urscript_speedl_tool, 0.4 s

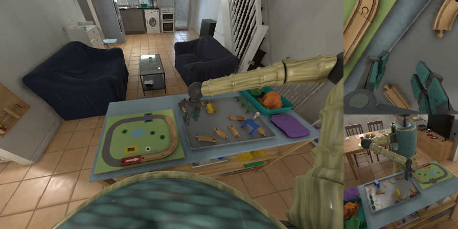R 124 580 488, 0 100 1, 85 0 53, 56. Base. Camera 661, 0 74 68, 100 0 0

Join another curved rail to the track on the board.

speedl(in_tool([-0.178, 0.163, 0.002, 0.02, 0.00, -0.02]), a=5)
rq_move(128)
set_base([0.000, 0.000, 0.000])
